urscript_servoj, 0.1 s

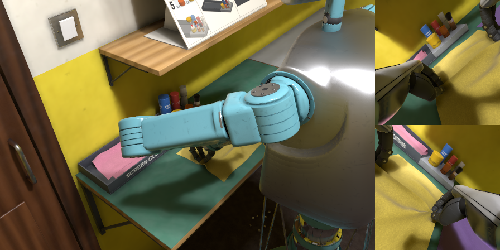R joints 55 38 -95 126 8 -86 96, 370 -102 15, 2 5 -100, 100 -2 2, 1, tips 15 41 123, 21 56 125, 4 57 124. L joints 79 29 -122 125 12 -82 118, 374 90 14, 6 -6 -100, -100 2 -6, 0, tips 17 -42 122, 22 -55 124, 4 -57 124. Torso joints 336. Base. Camera -217 738 813, 57 -57 -60, -75 -66 -9
servoj([0.9672, 0.6589, -1.6620, 2.2033, 0.1423, -1.5011, 1.6827]) # right
rq_move(253) # right
set_thumb([0.015, 0.041, 0.123]) # right
set_index([0.021, 0.056, 0.125]) # right
set_middle([0.004, 0.057, 0.124]) # right
servoj([1.3721, 0.5098, -2.1269, 2.1846, 0.2143, -1.4273, 2.0647]) # left
rq_move(255) # left
set_thumb([0.017, -0.042, 0.122]) # left
set_index([0.022, -0.055, 0.124]) # left
set_middle([0.004, -0.057, 0.124]) # left
set_torso([0.336])
set_base([0.000, 0.000, 0.0000])

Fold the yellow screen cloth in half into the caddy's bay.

servoj([0.9648, 0.6583, -1.6642, 2.1998, 0.1415, -1.4980, 1.6837]) # right
rq_move(255) # right
set_thumb([0.018, 0.060, 0.115]) # right
set_index([0.020, 0.042, 0.119]) # right
set_middle([0.004, 0.052, 0.121]) # right
servoj([1.3686, 0.5095, -2.1283, 2.1864, 0.2107, -1.4309, 2.0667]) # left
set_thumb([0.017, -0.056, 0.116]) # left
set_index([0.020, -0.043, 0.119]) # left
set_middle([0.004, -0.051, 0.122]) # left
